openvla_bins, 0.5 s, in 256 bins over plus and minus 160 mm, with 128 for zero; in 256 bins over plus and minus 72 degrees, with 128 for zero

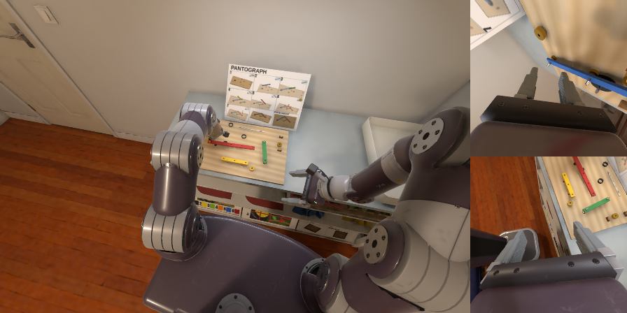R 197 109 681, -59 11 80, 36 -85 39, 94. L -150 -189 1022, -27 -35 90, -65 76 11, 43. Base. Head 19 57. Camera 842, 0 -54 -84

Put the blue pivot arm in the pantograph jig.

128 128 128 128 128 128 255 118 138 121 114 105 193 126 128 128 128 128 128
